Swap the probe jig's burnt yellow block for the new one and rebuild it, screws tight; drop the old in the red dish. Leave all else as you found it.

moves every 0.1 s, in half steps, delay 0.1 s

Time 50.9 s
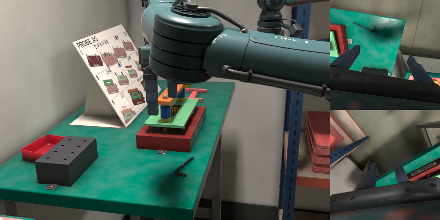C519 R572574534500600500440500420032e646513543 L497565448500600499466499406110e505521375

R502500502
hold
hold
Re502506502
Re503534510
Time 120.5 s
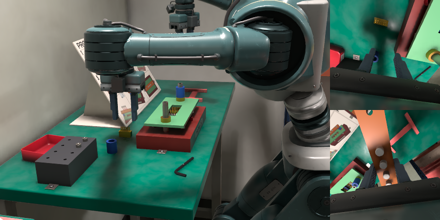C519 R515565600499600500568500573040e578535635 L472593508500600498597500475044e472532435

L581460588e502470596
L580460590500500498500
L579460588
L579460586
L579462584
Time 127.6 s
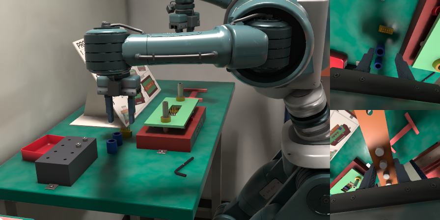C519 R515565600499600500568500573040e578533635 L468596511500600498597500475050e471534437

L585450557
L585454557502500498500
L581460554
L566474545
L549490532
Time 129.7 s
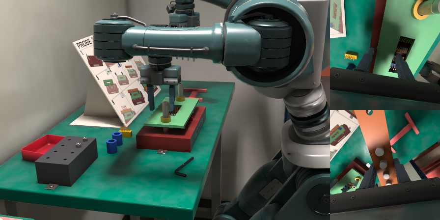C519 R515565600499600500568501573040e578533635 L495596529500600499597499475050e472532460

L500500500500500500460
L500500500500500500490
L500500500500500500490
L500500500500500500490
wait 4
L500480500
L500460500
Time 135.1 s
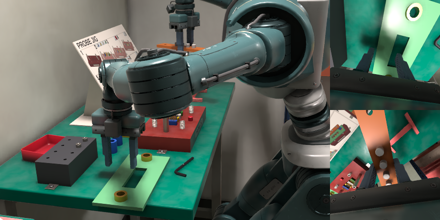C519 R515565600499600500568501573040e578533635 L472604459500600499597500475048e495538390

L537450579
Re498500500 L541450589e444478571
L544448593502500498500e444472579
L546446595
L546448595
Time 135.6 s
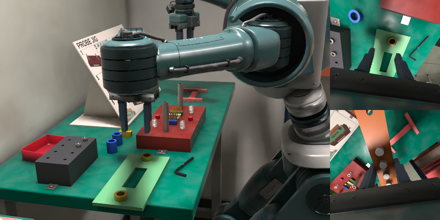C519 R515566600500600500568500573040e578533635 L482588482500600498597500475047e480531410

L546452595
L546462597
L548480600
L551498602e484486618
L548514600e493494615
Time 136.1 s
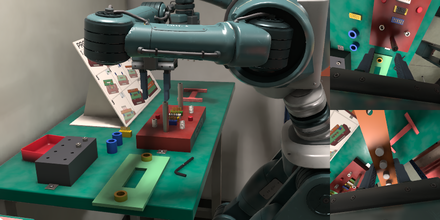C519 R515565600499600500568500573040e578533635 L494579508500600498597500475047e471526441

L544524591
L536532571
L524534548
L512538525
L503534508
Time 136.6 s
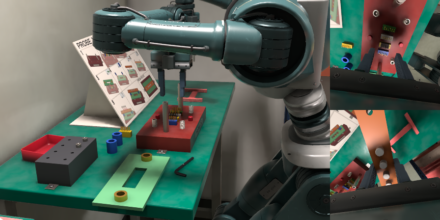C519 R515566600499600500568501573040e578533635 L503585526500600498597500475047e472528459

L498520500
hold
hold
L497508488
L494520476
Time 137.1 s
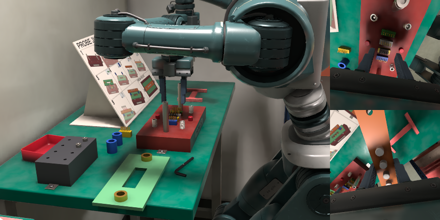C519 R515565600499600500568501573040e578533635 L503590527500600498597500475047e472530461

L494534480
L497544492
L500546498
L500542500
L500526500
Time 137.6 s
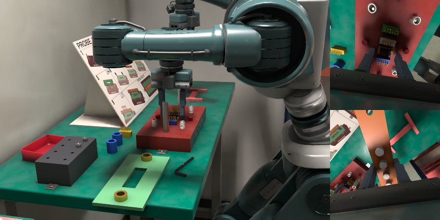C519 R515566600499600500568501573040e578533635 L502599524500600498597500475047e471535457

hold
L500500500
hold
L500500500500500500460
L500500500500500500460
L500500500500500500460
L500500500500500500463
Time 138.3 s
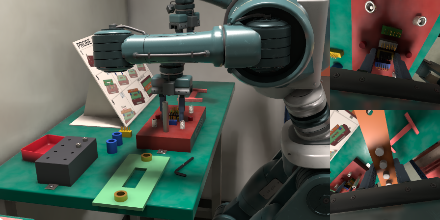C519 R515565600499600500568501573040e578533635 L502602524500600498597500475037e471537458

hold
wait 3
L500496500
L500494500
L500494500
hold
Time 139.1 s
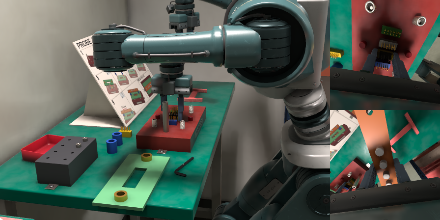C519 R515566600499600500568501573040e578533635 L502602524500600498597500475035e471537458

hold
hold
L500474500
L500452500
L496442498
L488450495
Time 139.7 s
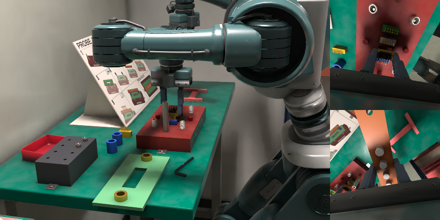C519 R515565600499600500568501573040e578533635 L502595524500600499597500475035e471534457

L469464488
L450480480
L428492474
L407500467
L397504462
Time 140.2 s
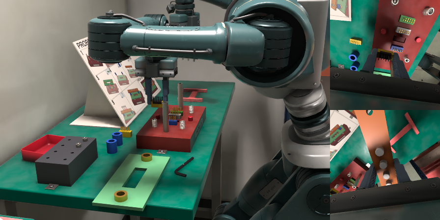C519 R515566600499600500568501573040e578533635 L487588518500600499597499475035e471531446

L392504461
L392504459
L390502459
L390502461
L392502461
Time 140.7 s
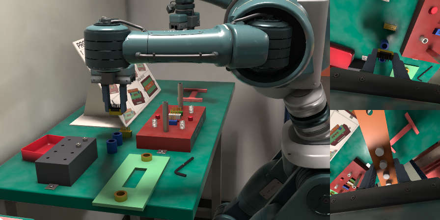C519 R515565600499600500568501573040e578533635 L458589508501600499597499475035e471532435

L394502460
L392502461
L394504460498500502500
L399504462
L413506469
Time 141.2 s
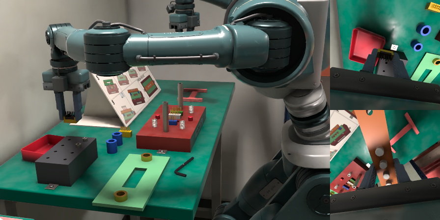C519 R515565600499600500568501573040e578533635 L432590498501600498597499475035e471533435

L432508477
L461516487
L484522495
L496516500
hold
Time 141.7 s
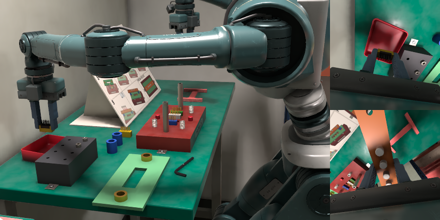C519 R515565600499600500568501573040e578533635 L419594494500600498597499475035e471535440

hold
L500520500
L500540500
L502552500
L502552500
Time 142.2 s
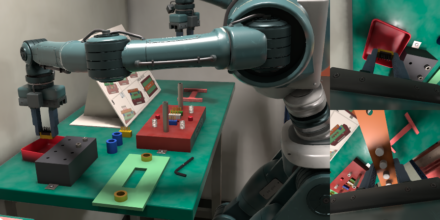C519 R515566600499600500568501573040e578533635 L419599494500600498597500475035e471538440

L500550500
L500544500
L500526500
hold
hold
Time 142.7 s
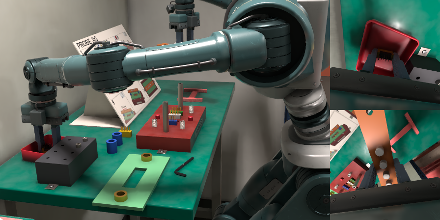C519 R515565600499600500568501573040e578533635 L419609494500600499597500475035e471543442

L502502500500500500510
hold
hold
hold
L500494500
L498476500
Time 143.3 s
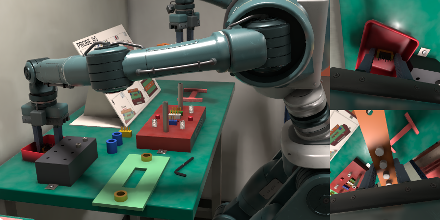C519 R515566600499600500568501573040e578533635 L420610494500600499597500475045e471543441

L498454500
L500442500
L504442500500500500504e498464494
L512448501
L524458504
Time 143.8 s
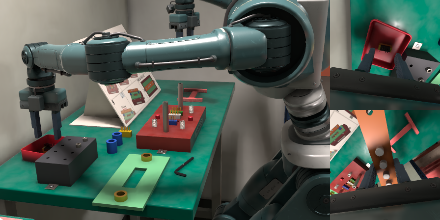C519 R515565600499600500568501573040e578533635 L420599494500600499597500475049e471537440

L547476508
L569490512
L590502521
L603508532
L606510547
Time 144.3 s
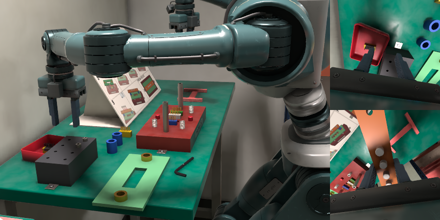C519 R515566600499600500568501573040e578533635 L435593497499600498597500475049e472534433

L601510560
L594508571502500498500
L582508576
L566510569
L549514556
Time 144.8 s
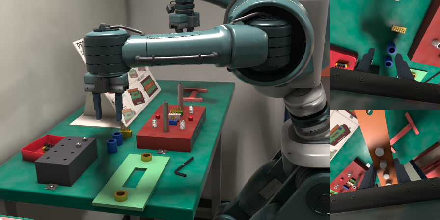C519 R515565600499600500568500573040e578533635 L460595513500600499597500475049e471535440

L527520534
L511522515
L502516504
hold
L500500500
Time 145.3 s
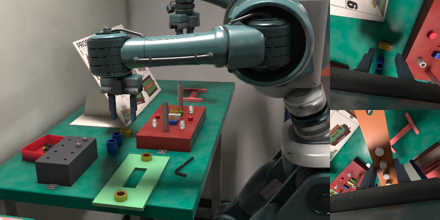C519 R515565600499600500568501573040e578533635 L467600521500600499597500475049e471538447

hold
L500502500
L502514502
L504528504
L502534504
L500534502e500510506
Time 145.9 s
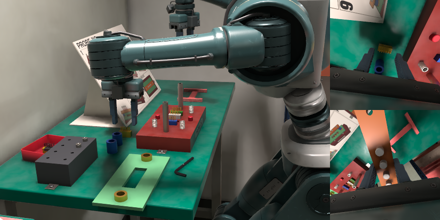C519 R515565600499600500568501573040e578533635 L468604522500600499597500475049e471539448

L500532500
L500530500
L500518500
hold
hold
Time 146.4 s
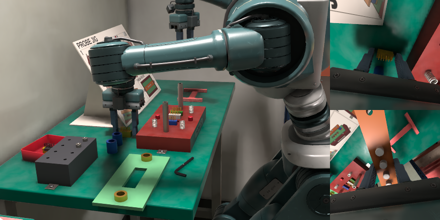C519 R515565600499600500568501573040e578533635 L468611522500600499597500475049e471542449

L500500500500500500460
L500500500500500500460
L500500500500500500460
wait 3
L500500500500500500460
L500500500500500500464
hold
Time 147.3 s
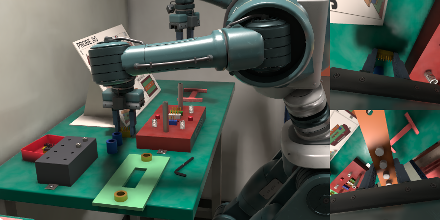C519 R515565600499600500568501573040e578533635 L468611522500600499597500475035e471542449

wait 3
L502478500
L506454500
L518440501
L530440502
L544442502
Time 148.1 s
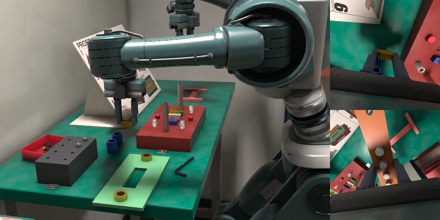C519 R515566600499600500568501573040e578533635 L471600522500600499597500475035e470537448

L552448504
L556462503
L563474505
L579480506500500498500
L593482506
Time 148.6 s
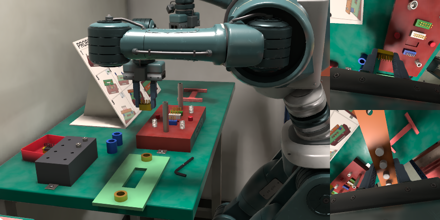C519 R515566600499600500568501573040e578533635 L485591523499600499597500475035e471532450

L585488505
L565496505
L538510503
L518518501
L506514500
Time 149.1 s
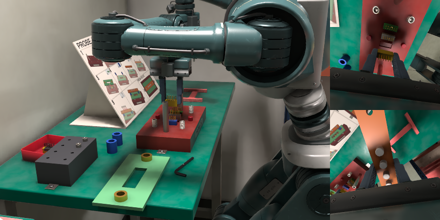C519 R515566600499600500568501573040e578533635 L502590524500600498597500475035e471531457

hold
hold
hold
L498518500
L498536502
L500542502
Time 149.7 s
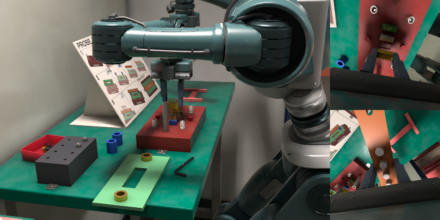C519 R515565600499600500568501573040e578533635 L502592524500600498597500475035e471533457

L500538500
L500522498
hold
L500500500
hold
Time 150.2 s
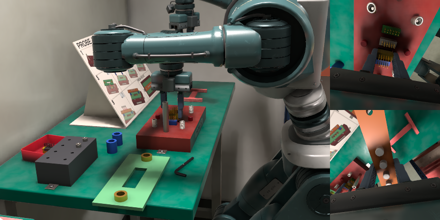C519 R515565600499600500568501573040e578533635 L502600524500600499597500475035e471537457

hold
L500504500
L500508500
L500510500
L500510500
L500510500
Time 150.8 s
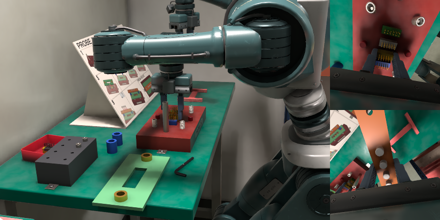C519 R515565600499600500568501573040e578533635 L502601524500600499597500475035e471538457

L500510500
L500508500
hold
hold
L500508500
hold
L500510500
L500512500
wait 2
L500508500
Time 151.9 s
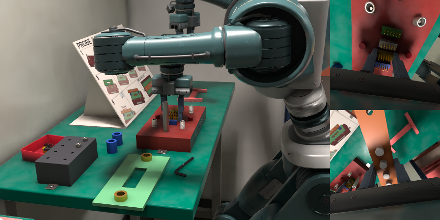C519 R515566600499600500568501573040e578533635 L502602524500600498597500475035e471539458

L500504500
L500502500
L500500500
L500498500
hold
hold
L500500500500500500511
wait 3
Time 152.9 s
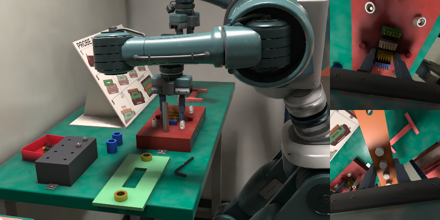C519 R515565600499600500568501573040e578533635 L502602524500600498597499475046e471539458

L500486500
L500464500e498472498
L498448496500500500504
L497444492
L490442477
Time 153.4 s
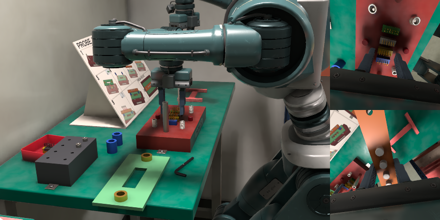C519 R515566600499600500568501573040e578533635 L502596524500600499597500475046e471534457

L481436459
L471440438
L464452425
L457472413
L452492404
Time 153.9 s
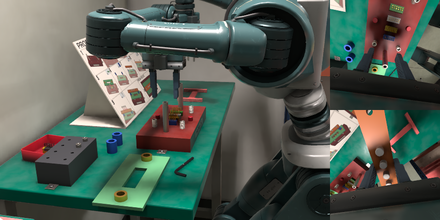C519 R515565600499600500568501573040e578533635 L497581511500600499597500475050e471526442

L452514400
L452532400
L452542400498500502500
L452544402e550520402
L454544403e557518407
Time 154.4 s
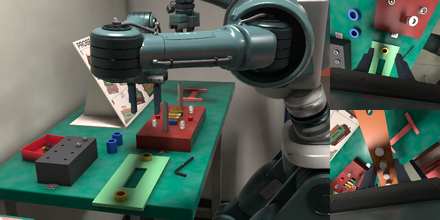C519 R515565600499600500568501573040e578533635 L484585485500600499597500475050e479531411

L454544401e561516417
L458542409
L464538425
L474536448
L486532471
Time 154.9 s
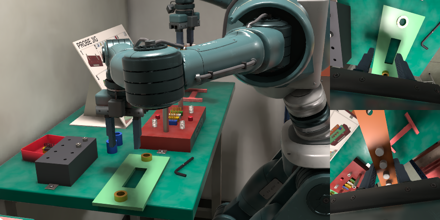C519 R515565600499600500568501573040e578533635 L473596461500600499597500475050e495536390

L495524488
hold
hold
L500500502
hold
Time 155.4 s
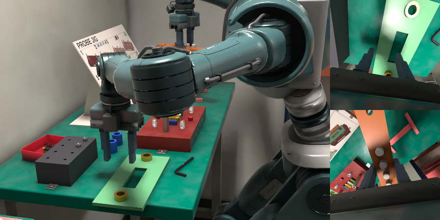C519 R515565600499600500568501573040e578533635 L471601458500600499597500475050e497537388

L500508500
L500520500498500500500
L500530502
L500534502
L500534502
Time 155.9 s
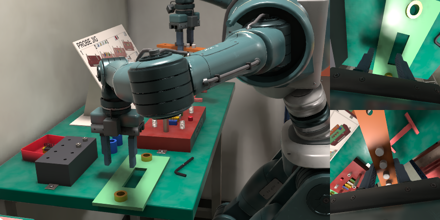C519 R515565600499600500568501573040e578533635 L471605458500600498597500475050e496539389

L500532500
L500524500
hold
L500502500
hold
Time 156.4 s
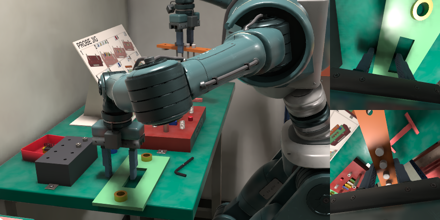C519 R515565600499600500568501573040e578533635 L471612458500600498597499475050e495541390

hold
L500500500500500500460
L500500500500500500460
L500500500500500500460
L502500500500500500460
L502500500
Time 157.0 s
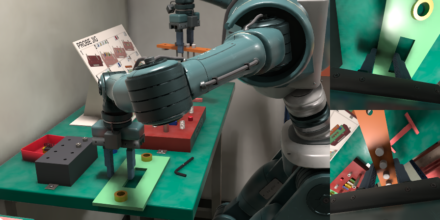C519 R515565600499600500568501573040e578533635 L471612458500600498597500475039e496541390

hold
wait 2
L500482500
L500462502
L501450508
L505446514
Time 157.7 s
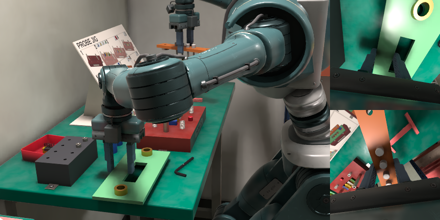C519 R515565600499600500568500573040e578533635 L471607458500600498597500475039e496540390

L508432525e483474515
L513416537e476468522
L514404547502500500500e472466530
L516406551e469464537
L521426558e462468549
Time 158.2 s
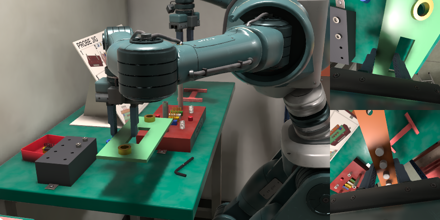C519 R515566600499600500568501573040e578533635 L474586467499600499597500475039e491533394

L524450568e457476560
L529474584e450482578
L532488600e448482595
L537492609502500498500e451486610
L539494613e459484614
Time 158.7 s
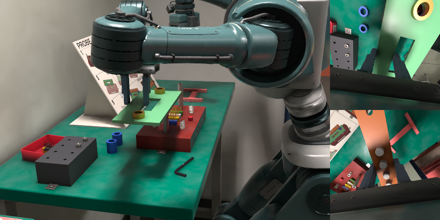C519 R515565600499600500568500573040e578533635 L481577489499600498597500475039e479527412

L541494613
L539494613
L539494609
L536494601
L529498580
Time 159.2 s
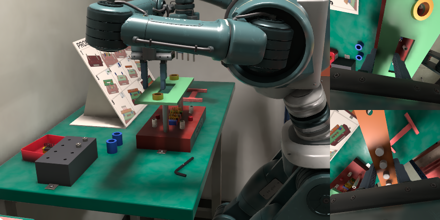C519 R515565600499600500568500573040e578533635 L491576519499600498597500476039e471523445

L519504557
L509514531
L503518516
L500512504500500498500
L500504500
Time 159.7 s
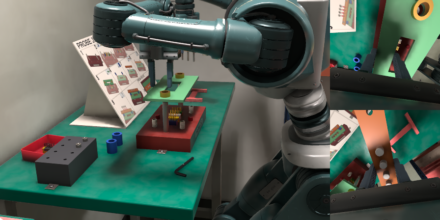C519 R515565600499600500568501573040e578533635 L495579530499600499597500475039e472524459

hold
hold
hold
L502502500
L502506500
L500508500
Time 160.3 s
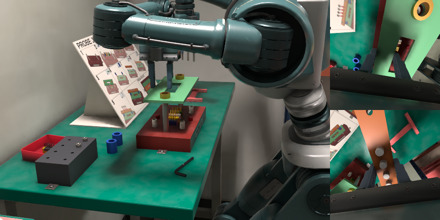C519 R515566600499600500568501573040e578533635 L495580530500600498597500475039e472525459

L500506500
L500506500
L500508500
L500508500
L502508500
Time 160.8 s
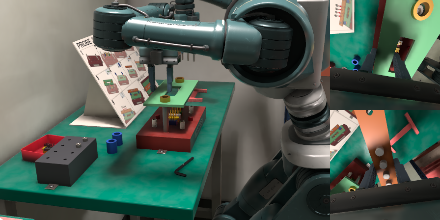C519 R515566600499600500568501573040e578533635 L495582530500600498597500475039e472526459

L502508500
L500508500
L500506500
L500506498
L500508498
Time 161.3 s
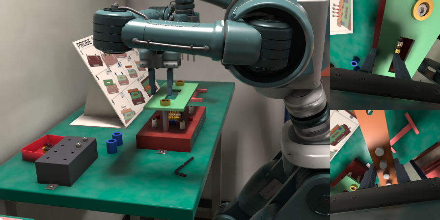C519 R515566600499600500568501573040e578533635 L495585530500600499597500475039e472528459

L500508500
hold
hold
hold
L500510500
L500524500
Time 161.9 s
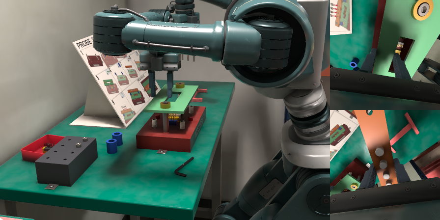C519 R515566600499600500568501573040e578533635 L495586530500600498597500475039e472528459

L500532498
L502532498
L502530500500498500500
L500528500
L500516500
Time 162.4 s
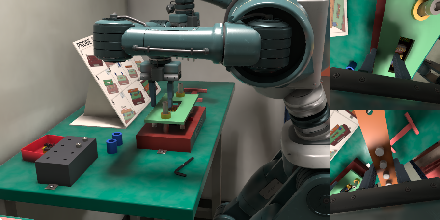C519 R515566600499600500568501573040e578533635 L495594530500600499597500476039e472533460

hold
L500500500
hold
L500502500500500500510
L500502500500500500508
hold
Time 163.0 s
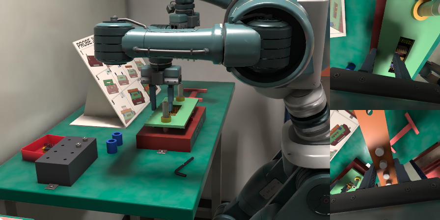C519 R515565600499600500568501573040e578533635 L495597530499600498597500476045e472534460

hold
L500496500
L500476500
L496458496500500500497
L485462487
